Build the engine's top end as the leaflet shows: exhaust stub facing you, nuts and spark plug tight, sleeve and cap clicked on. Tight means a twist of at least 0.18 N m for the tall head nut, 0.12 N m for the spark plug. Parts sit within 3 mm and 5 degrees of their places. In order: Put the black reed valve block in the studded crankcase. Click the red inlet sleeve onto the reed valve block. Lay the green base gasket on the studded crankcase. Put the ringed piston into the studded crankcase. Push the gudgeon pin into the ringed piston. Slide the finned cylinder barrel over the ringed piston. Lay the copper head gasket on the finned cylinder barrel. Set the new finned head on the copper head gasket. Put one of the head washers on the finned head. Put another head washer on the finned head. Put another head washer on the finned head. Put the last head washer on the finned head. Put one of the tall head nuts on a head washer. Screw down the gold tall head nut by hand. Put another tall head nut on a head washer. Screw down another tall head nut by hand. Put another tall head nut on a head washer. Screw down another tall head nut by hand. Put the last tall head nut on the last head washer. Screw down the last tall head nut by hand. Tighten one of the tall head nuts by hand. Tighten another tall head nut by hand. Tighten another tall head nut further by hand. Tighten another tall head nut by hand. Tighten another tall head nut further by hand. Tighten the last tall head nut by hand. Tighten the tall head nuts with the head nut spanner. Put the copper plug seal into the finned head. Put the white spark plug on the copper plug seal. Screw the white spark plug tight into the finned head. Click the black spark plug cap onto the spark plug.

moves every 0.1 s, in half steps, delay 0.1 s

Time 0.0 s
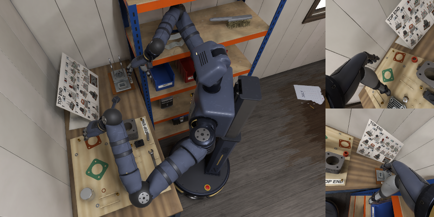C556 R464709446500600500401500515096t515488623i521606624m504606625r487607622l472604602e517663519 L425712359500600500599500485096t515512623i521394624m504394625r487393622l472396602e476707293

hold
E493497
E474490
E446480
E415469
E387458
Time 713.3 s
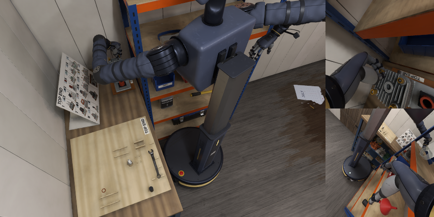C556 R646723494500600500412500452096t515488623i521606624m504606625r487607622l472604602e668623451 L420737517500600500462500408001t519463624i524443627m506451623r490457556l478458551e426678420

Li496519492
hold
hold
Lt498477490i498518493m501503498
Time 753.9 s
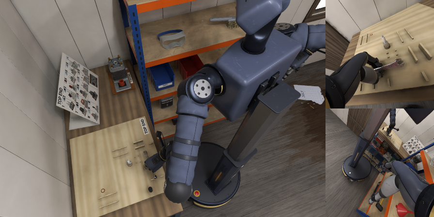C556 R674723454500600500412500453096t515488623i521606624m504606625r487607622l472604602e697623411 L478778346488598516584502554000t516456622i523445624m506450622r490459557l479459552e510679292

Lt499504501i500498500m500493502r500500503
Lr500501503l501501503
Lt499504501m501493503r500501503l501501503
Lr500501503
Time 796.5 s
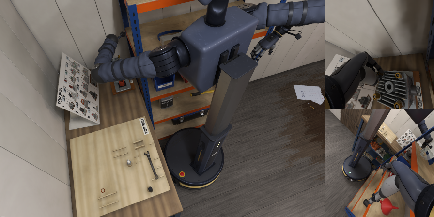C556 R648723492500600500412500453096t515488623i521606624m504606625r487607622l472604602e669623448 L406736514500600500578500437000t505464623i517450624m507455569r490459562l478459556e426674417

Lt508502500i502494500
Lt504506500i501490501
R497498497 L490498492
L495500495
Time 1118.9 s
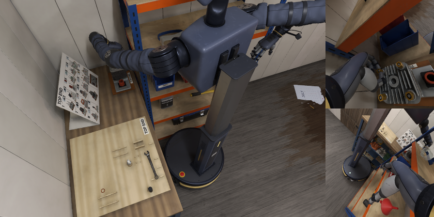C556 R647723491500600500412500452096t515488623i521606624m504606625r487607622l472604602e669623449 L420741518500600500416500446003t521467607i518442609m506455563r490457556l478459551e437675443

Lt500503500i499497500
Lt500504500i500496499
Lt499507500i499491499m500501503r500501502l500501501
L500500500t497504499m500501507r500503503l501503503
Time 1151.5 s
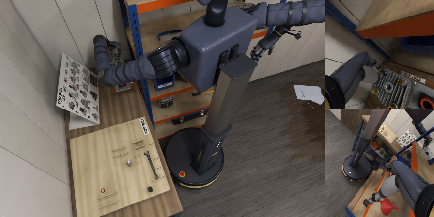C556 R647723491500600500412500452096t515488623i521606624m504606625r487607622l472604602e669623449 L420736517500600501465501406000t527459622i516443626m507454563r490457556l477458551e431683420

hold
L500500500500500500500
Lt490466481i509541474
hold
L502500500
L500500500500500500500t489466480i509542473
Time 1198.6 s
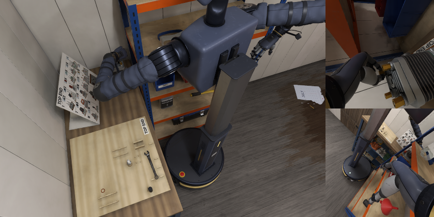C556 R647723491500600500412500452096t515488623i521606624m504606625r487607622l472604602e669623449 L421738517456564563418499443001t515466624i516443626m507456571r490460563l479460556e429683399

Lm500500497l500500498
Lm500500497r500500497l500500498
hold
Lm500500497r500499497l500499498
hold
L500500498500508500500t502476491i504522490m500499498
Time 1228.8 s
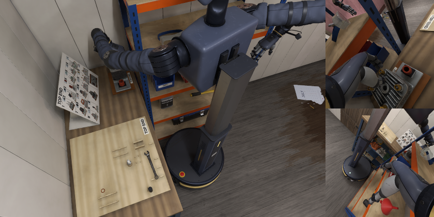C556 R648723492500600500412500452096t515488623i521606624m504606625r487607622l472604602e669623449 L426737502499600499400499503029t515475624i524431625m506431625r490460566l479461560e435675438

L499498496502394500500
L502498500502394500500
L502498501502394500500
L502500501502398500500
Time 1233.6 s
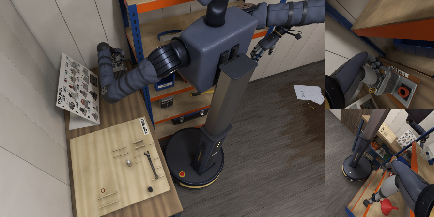C556 R647723491500600500412500452096t515488623i521606624m504606625r487607622l472604602e669623449 L425737501500600499474499403004t516463624i523443625m505447624r490458556l478458551e435693403

L503498505500560500500
L503498503500522500500
hold
hold
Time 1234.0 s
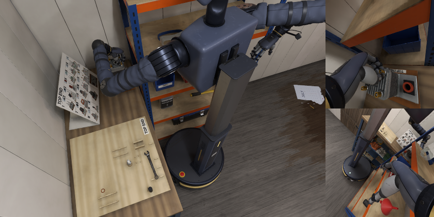C556 R647723491500600500412500452096t515488623i521606624m504606625r487607622l472604602e669623449 L425737501499600499439499421004t516463624i523443625m505447624r490458556l478458551e434690410

hold
hold
hold
L503500503500542500500t499485495m501501500
L503500503500578500500
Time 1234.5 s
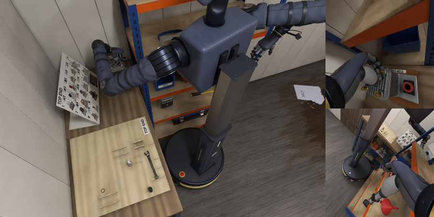C556 R647723491500600500412500452096t515488623i521606624m504606625r487607622l472604602e669623449 L425737501499600500439499421004t516463624i523443625m505447624r490458556l478458551e434690410

L505500505500560500500i498509497m500503499
hold
L504498501500504500500
hold
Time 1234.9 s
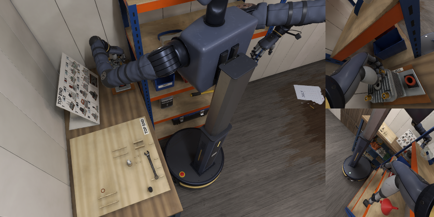C556 R647723491500600500412500452096t515488623i521606624m504606625r487607622l472604602e669623449 L425737502499600500414499449004t515464624i523443625m506447624r490458556l478458551e434686421

hold
hold
hold
hold
L505500503498542500500
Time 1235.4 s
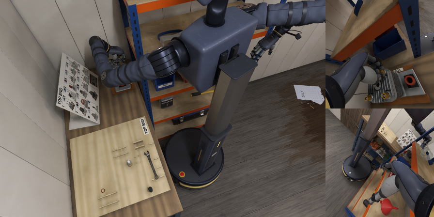C556 R647723491500600500412500452096t515488623i521606624m504606625r487607622l472604602e669623449 L425737502500600500413500450004t515464624i523443625m506447624r490458556l478458551e434686421

L505500503498580500500
L505500503500560500500
L505500503500522500500
Lt499484494m501501500
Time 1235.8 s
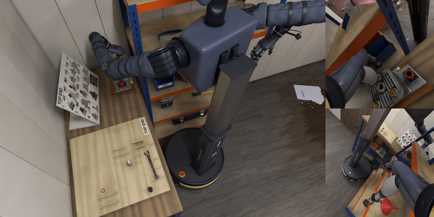C556 R647723491500600500412500452096t515488623i521606624m504606625r487607622l472604602e669623449 L425737502500600500401500485004t516464624i523443625m506447624r490458556l478458551e435681432

hold
L504500501
hold
hold
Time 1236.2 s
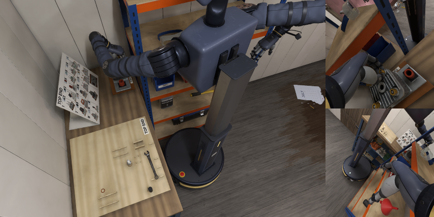C556 R647723491500600500412500452096t515488623i521606624m504606625r487607622l472604602e669623449 L425737502500600501401500486004t516464624i523443625m506447624r490458556l478458551e435681433

hold
hold
L506500501499544502500
L506500501499580502500
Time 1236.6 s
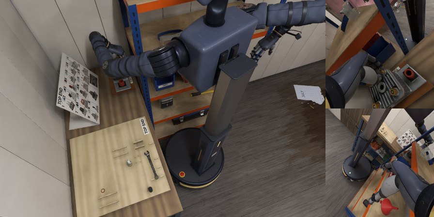C556 R647723491500600500412500452096t515488623i521606624m504606625r487607622l472604602e669623449 L425737502500600501400500490004t516464624i523443625m506447624r490458556l478458551e435681433

L506500501498558500500
L506500501498522500500
hold
Lt498484494m500499501
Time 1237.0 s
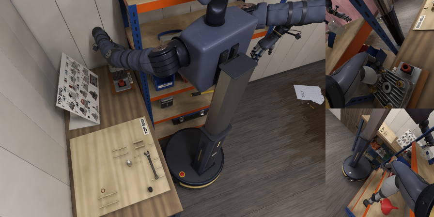C556 R647723492500600500412500452096t515488623i521606624m504606625r487607622l472604602e669623449 L426737502499600501403499525004t516464624i523442625m506448624r490458556l478458551e439675444

hold
hold
hold
hold
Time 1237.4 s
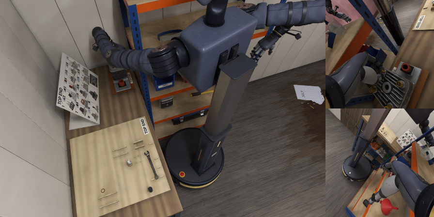C556 R647723491500600500412500452096t515488623i521606624m504606625r487607622l472604602e669623449 L426737502499600501403499525004t516464624i523442625m506447625r490458556l478458551e439675445

hold
L502498500500500500500
hold
hold
hold
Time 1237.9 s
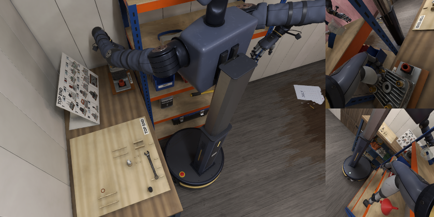C556 R647723491500600500412500452096t515488623i521606624m504606625r487607622l472604602e669623449 L425737502500600501403499525004t516464624i523442625m506447625r490458556l478458551e439675445

L502498500t497484494m500500499
hold
hold
Lt502486495i498511496m500502500
Lt505488496i498512496
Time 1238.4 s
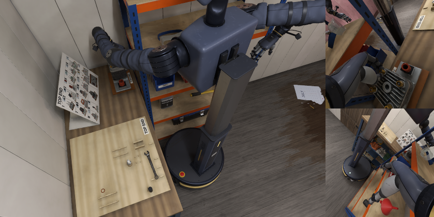C556 R647723491500600500412500452096t515488623i521606624m504606625r487607622l472604602e669623449 L425737502500600501403499525001t510461623i523442625m506447624r490458556l478458551e439675445

hold
Lt507487496
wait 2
Lm500502500
Lt503494498i499505498m500501499
Lt500501500i500499500m500499500
Lt500502500i500498500m500498500
Lt500503500i500497500m500496500
Lt501504500i500496500m500495500
Lt502510501i500491500m500486501r500502502l500501502
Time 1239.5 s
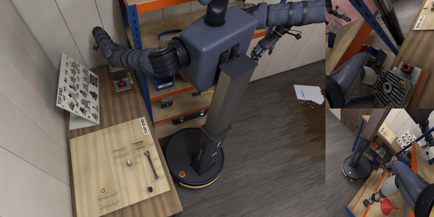C556 R647723491500600500412500452096t515488623i521606624m504606625r487607622l472604602e669623449 L426736502499600501403499525006t510463623i524440626m506446625r490458556l478458551e439675445

Lt503510501m500483500r500502506l501503503
Lt503507501m500490500l501502505
Lt503504500i500499500m500497500
Lr500500502l500500502
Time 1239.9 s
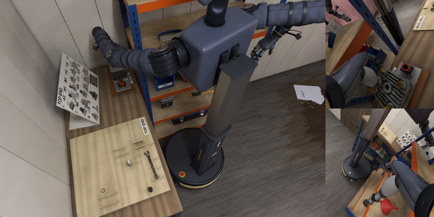C556 R647723491500600500412500452096t515488623i521606624m504606625r487607622l472604602e669623449 L426736502499600501403499525028t513473624i524431626m506430625r490460561l479461555e439675445

Lt501501500m500501500r500500502l500500502
Lr500500502
Lr500500502l500500502
Lr500500502
Ll501500502
hold
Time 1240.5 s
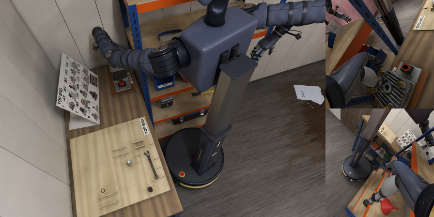C556 R647723491500600500412500452096t515488623i521606624m504606625r487607622l472604602e669623449 L426736502499600501403499525029t515475624i524431626m506431625r490460565l478461559e439675445

hold
L500492500
L501480498
L499472496
L497470497500498500500
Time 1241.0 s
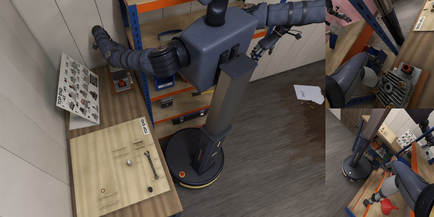C556 R647723491500600500412500452096t515488623i521606624m504606625r487607622l472604602e669623449 L426734502499600501403499525029t515475624i524431626m506431625r490460566l479461560e438675444

L498478499500470500500
L500492500500432500500
L500500498501408498500
L497500497501400498500
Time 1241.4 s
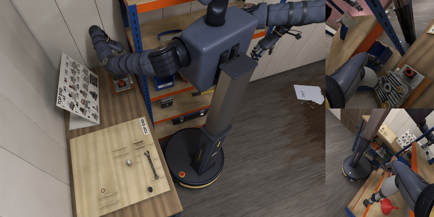C556 R647723492500600500412500452096t515488623i521606624m504606625r487607622l472604602e669623449 L426730502499600500400499492029t515475624i524431626m506431625r490460566l479461560e435678436

L500500498502400500500
L500500500502400500500e493534399
L500500500502400500500
L502500501504402499500
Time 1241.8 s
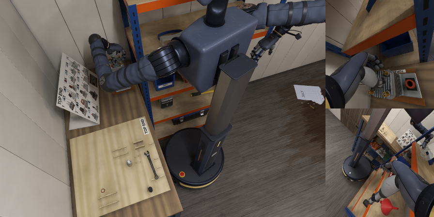C556 R647723491500600500412500452096t515488623i521606624m504606625r487607622l472604602e669623449 L425730501499600500432499426029t515475624i524431626m506431625r490460566l479461560e433687415

L502500501504432499500
L500498500504470499500
hold
L500502502500500500500
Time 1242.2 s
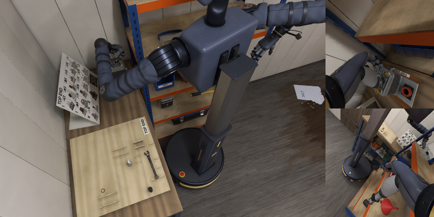C556 R647723491500600500412500452096t515488623i521606624m504606625r487607622l472604602e669623449 L425730501499600501467501405029t515475624i524431626m506431625r490460566l479461560e434690403

hold
L500500500
hold
hold
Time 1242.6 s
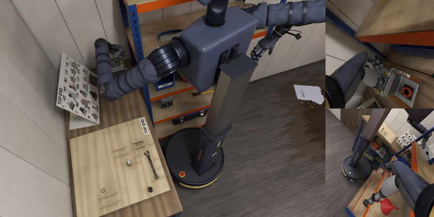C556 R647723491500600500412500452096t515488623i521606624m504606625r487607622l472604602e669623449 L425730502499600501467501406029t515475624i524431626m506431625r490460566l479461560e434690403

hold
L498500499
hold
hold
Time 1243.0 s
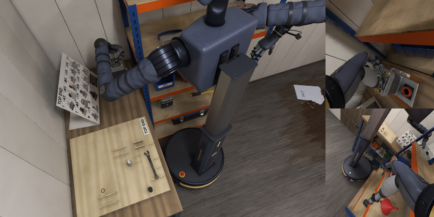C556 R647723491500600500412500452096t515488623i521606624m504606625r487607622l472604602e669623449 L425730501499600501467501406029t515475624i524431626m506431625r490460566l479461560e434690403

hold
Lt500502501i499497501m500502499
Lt500511502i498486502m499513491
Lt500524501i496474501m499524473
Lt501531499i495470498m500521461
Lt501525497i494478496m501511463
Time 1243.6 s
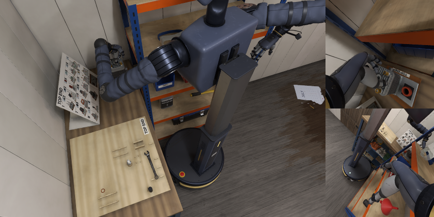C556 R647723491500600500412500452096t515488623i521606624m504606625r487607622l472604602e669623449 L425730501499600501467501406047t514493626i521410628m505451605r490460566l479461560e434690403

Li495490497m501500480
Lm501500491
hold
Lt500499500i500502500
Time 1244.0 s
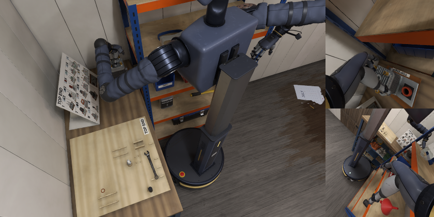C556 R647723491500600500412500452096t515488623i521606624m504606625r487607622l472604602e669623449 L425730501499600501467501406071t515511623i515395624m506456576r490460566l479461560e434690403

Lt500491501i500510501
Lt500485501i500513501
Lt500487498i500515494
Lt500489492i500514487
Lt500488484i501512484
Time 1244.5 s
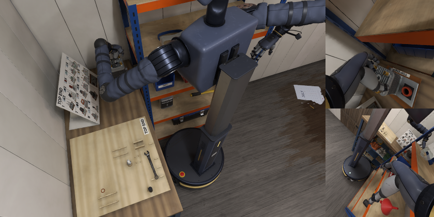C556 R647723491500600500412500452096t515488623i521606624m504606625r487607622l472604602e669623449 L425730501499600501467501406049t515497624i515411624m507457575r490460566l479461560e434690403

Lt500490485i501510489
Lt501488490i502510495
Lt501489496i501509499
Lt501492499i501505500
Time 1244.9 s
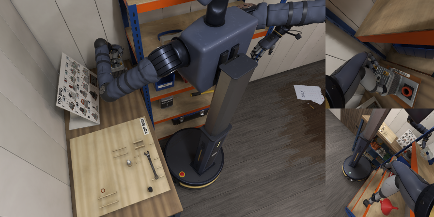C556 R647723491500600500412500452096t515488623i521606624m504606625r487607622l472604602e669623449 L425730501499600501467501406029t516485608i516425608m507457575r490460566l479461560e434690403

Lt500498500i500503500
hold
Lt500501500
Li500501500
